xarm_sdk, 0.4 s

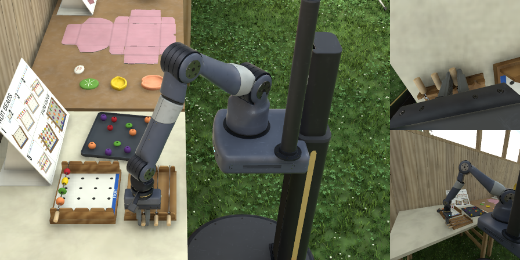R 411 309 19, 0 0 -100, 100 0 0, 13. Base. Camera 316 1633 1376, -4 -80 -60, -100 3 2
arm.set_servo_cartesian([410.8, 309.5, 18.7, 179.9, -0.1, 89.8])
arm.set_gripper_position(104)
base.move(0.0, 0.0, 0.0)

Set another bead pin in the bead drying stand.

arm.set_servo_cartesian([411.0, 309.4, 25.4, 179.9, -0.1, 89.8])
arm.set_gripper_position(0)
base.move(0.1, -0.1, 0.0)
